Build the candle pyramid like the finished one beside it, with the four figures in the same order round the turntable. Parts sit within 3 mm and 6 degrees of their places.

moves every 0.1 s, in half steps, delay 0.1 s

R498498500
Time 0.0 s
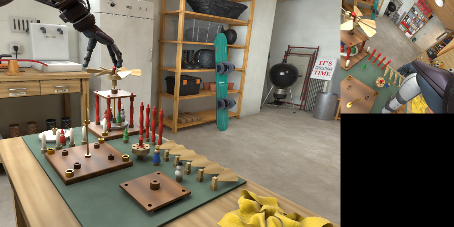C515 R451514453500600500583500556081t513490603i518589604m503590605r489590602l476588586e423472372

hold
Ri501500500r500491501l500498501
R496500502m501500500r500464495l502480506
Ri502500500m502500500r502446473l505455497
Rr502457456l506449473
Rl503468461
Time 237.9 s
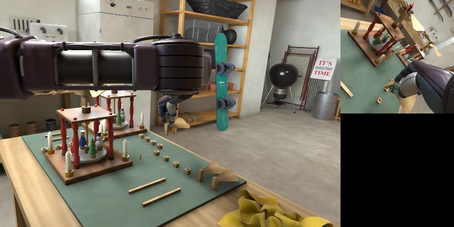C515 R498550442509599512425499566001t513530605i514549606m506537555r491535549l482534544e505503358

R409426500504486502500e498474498
R410426504502486502500e495468513
R411426510502486500500
R411426516504484500500
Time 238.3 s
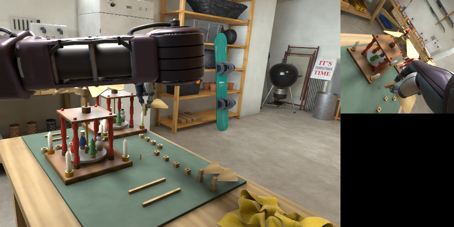C515 R483537442508599514420498559001t513530605i514549606m506537555r491535549l482534544e504498360

R414426520504484500500
R414426526504486502500
R415428532502486502500
R415430536502486500500e475452561
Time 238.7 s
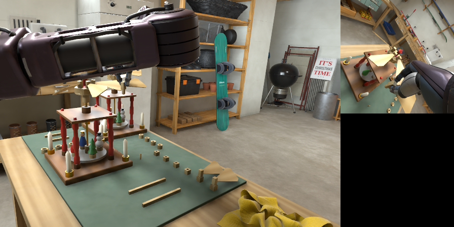C515 R465522447506598518414496551001t513530605i514549606m506537555r491535549l482534544e502490369

R414434538504486500500e469448562
R410448542504488502500
R410474542504488502500
R429516534504490500500t502510498r500501500
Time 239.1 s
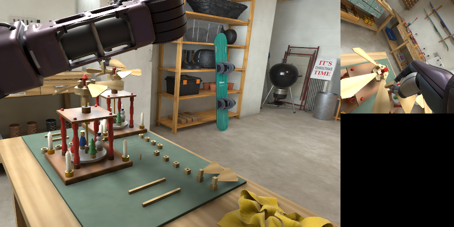C515 R448510455504598520410496542001t513530605i514549606m506537555r491535549l482534544e495482383

R452548521504492500500
R475558509502494502500
R488548503e504516504
R496526500502498500500e504510500
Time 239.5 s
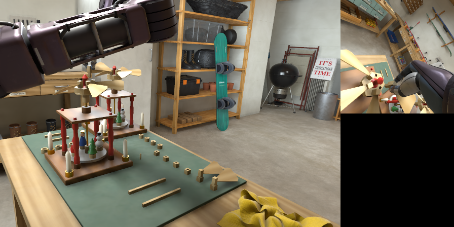C515 R439519460503598522407495537001t513530605i514549606m506537555r492535549l482534544e494485387

Re502502498
R498500498
hold
hold
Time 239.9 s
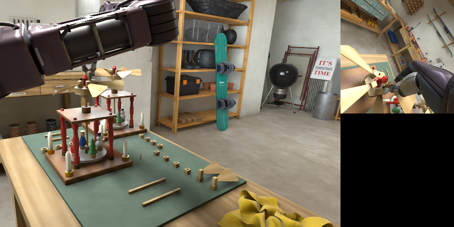C515 R439521460503597522407495537001t513530605i514549606m506537555r492535549l482534544e494485387

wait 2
R498502500
R498506502
R498508502
R498508500
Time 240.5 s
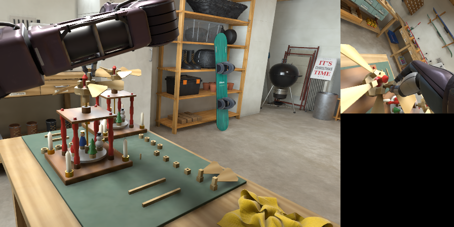C515 R440523460503597522407495537001t513530605i514549606m506537555r492535549l482534544e494486388

R498508500
R498510500
R498510500
R496510498
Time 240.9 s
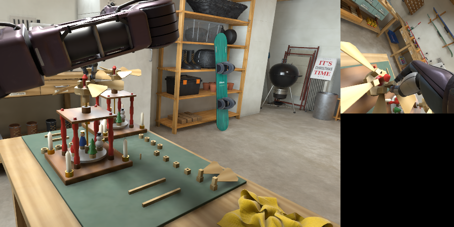C515 R440524460503597522407495537001t513530605i514549606m506537555r492535549l482534544e494487388

R496510498
R498510498
R498508498
R498508500
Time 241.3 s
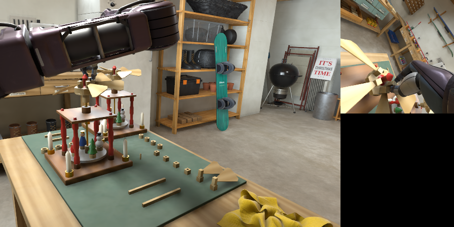C515 R440526460503597522407495537001t513530605i514549606m506537555r492535549l482534544e495488388

hold
hold
R496500498
hold
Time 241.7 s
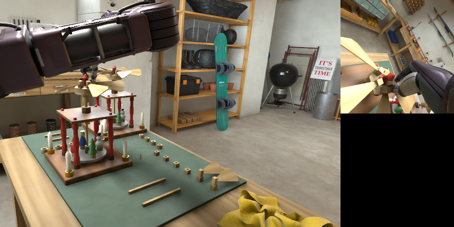C515 R440527460503597522407495537001t513530605i514549606m506537555r492535549l482534544e495488388

hold
hold
hold
R498502498
hold
